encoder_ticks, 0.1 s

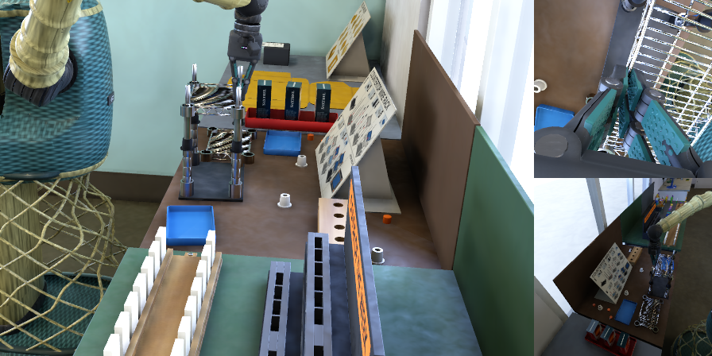R joints 151 43 41 118 -50 -77 -44, 586 -217 251, -8 -1 -100, -99 -8 8, 4. Torso joints 514. Base. Camera 747 -2013 753, -4 93 -38, 100 6 5
3761,2538,2520,3392,1477,1168,1546,4,514,0,0,2048

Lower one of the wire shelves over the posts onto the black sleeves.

3738,2542,2516,3406,1454,1190,1558,0,514,0,0,2048
